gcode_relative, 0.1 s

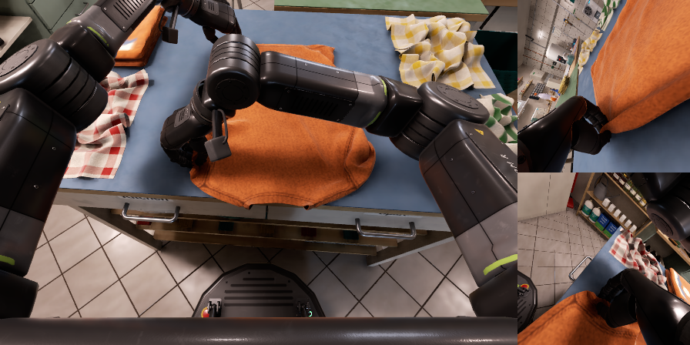R 363 126 875, 0 -5 -100, 1 100 -5, 2, tips 16 41 122, 21 58 124, 4 58 124, -13 55 122, -28 57 109. L 718 88 877, 36 -3 -93, -6 100 -6, 1, tips 16 -41 123, 21 -57 124, 4 -56 124, -13 -54 122, -28 -56 110. Base. Head 0 56. Camera 112 1 1298, 47 0 -88, 0 -100 0

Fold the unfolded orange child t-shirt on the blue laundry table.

T1 G91 G1 X-0.1 Y-0.2 Z1.1 A0.2 B0.0 C0.0 S0.1
T2 G91 G1 X-0.2 Y-0.2 Z1.0 A0.2 B-0.3 C0.0 S0.0
T2 M100 (little) 0.0 0.9 0.0
